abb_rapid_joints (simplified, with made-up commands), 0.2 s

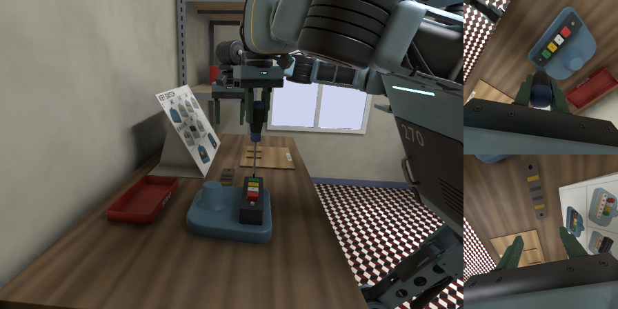R joints 120 40 -84 83 -87 99 -46, 574 -257 183, -1 0 -100, 100 0 -1, 66. L joints 132 4 -90 79 106 -94 13, 487 -44 236, -1 0 -100, 89 47 -1, 29. Torso joints 409. Base. Camera 487 644 364, 8 -95 -31, -100 -9 2
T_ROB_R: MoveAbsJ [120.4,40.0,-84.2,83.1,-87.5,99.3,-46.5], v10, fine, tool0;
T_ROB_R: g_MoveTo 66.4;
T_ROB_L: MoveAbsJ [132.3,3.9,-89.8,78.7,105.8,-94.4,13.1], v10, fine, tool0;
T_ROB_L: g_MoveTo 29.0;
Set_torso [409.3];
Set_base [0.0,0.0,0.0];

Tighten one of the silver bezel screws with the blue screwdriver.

T_ROB_R: MoveAbsJ [120.0,40.0,-84.4,83.0,-87.6,99.0,-46.6], v10, fine, tool0;
T_ROB_L: MoveAbsJ [130.2,3.9,-87.9,78.6,103.5,-95.9,-15.8], v50, fine, tool0;
T_ROB_L: g_MoveTo 0.0;
Set_torso [411.3];
Set_base [0.1,0.1,0.0];
